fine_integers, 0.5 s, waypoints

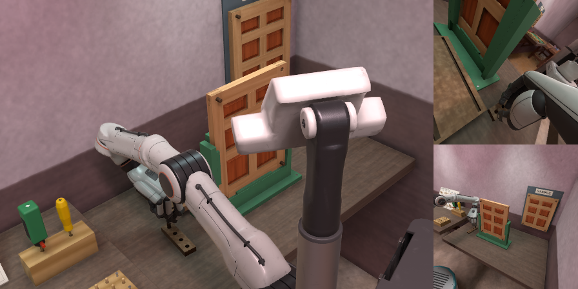R 627 -298 73, 0 -1 -100, -98 -17 0, 14, tips 21 49 177, 34 84 178, 9 84 178, -14 57 94, -30 56 84. Base. Camera -240 603 1133, 49 -67 -55, -83 -56 -5
62666,-29837,7345,24049,-20155,103,1432,2148,4862,17667,3406,8448,17838,861,8401,17788,-1375,5674,9414,-3047,5562,8403,0,0,0

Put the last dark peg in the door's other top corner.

62640,-29943,4696,23935,-20256,37,1420,2144,4911,17656,3364,8444,17815,898,8378,17768,-1388,5707,9386,-3021,5565,8417,22,-1,4
